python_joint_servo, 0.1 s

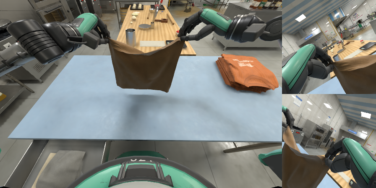R joints 41 72 -24 120 100 -30 -6, 512 -163 1176, 41 56 -73, 60 44 67, 0, tips 17 45 121, 21 59 125, 4 59 124, -13 55 122, -28 57 109. L joints 61 67 -47 138 25 -57 68, 509 136 1169, 63 -23 -74, -74 11 -67, 0, tips 16 -43 122, 21 -58 125, 4 -56 124, -13 -53 122, -27 -55 109. Torso joints 286. Base. Head 0 48. Camera 113 0 1333, 61 0 -80, 0 -100 0
right.servo_j([0.723, 1.255, -0.420, 2.087, 1.739, -0.530, -0.102])
right.gripper.move(0.000)
right.move_thumb(0.017, 0.045, 0.121)
right.move_index(0.021, 0.059, 0.125)
right.move_middle(0.004, 0.059, 0.124)
right.move_ring(-0.013, 0.055, 0.122)
right.move_little(-0.028, 0.057, 0.109)
left.servo_j([1.062, 1.175, -0.828, 2.401, 0.431, -0.992, 1.187])
left.gripper.move(0.000)
left.move_thumb(0.016, -0.043, 0.122)
left.move_index(0.021, -0.058, 0.125)
left.move_middle(0.004, -0.056, 0.124)
left.move_ring(-0.013, -0.053, 0.122)
left.move_little(-0.027, -0.055, 0.109)
torso.move(0.286)
base.move(0.000, 0.000, 0.000)
head.move(0.000, 0.838)

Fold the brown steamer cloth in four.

right.servo_j([0.680, 1.284, -0.401, 2.104, 1.768, -0.503, -0.126])
right.move_thumb(0.016, 0.051, 0.119)
right.move_index(0.021, 0.052, 0.122)
right.move_middle(0.004, 0.057, 0.123)
left.servo_j([1.041, 1.199, -0.825, 2.423, 0.414, -0.983, 1.207])
left.move_thumb(0.016, -0.052, 0.118)
left.move_index(0.020, -0.049, 0.122)
left.move_middle(0.004, -0.054, 0.123)
